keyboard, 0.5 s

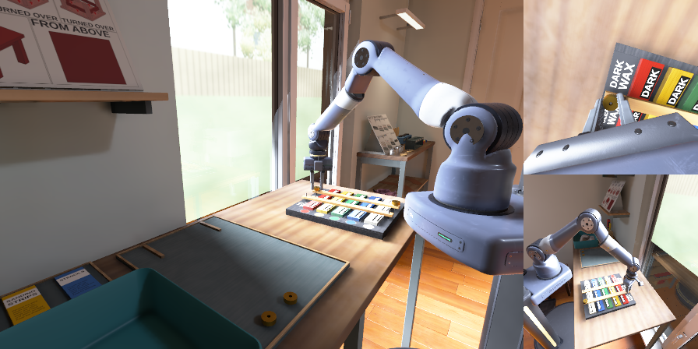R 222 336 1117, 0 100 0, 99 0 -10, 25. Base. Camera 395, 0 24 97, 100 1 0

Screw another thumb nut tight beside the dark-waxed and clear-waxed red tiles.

> d1 e26 x10
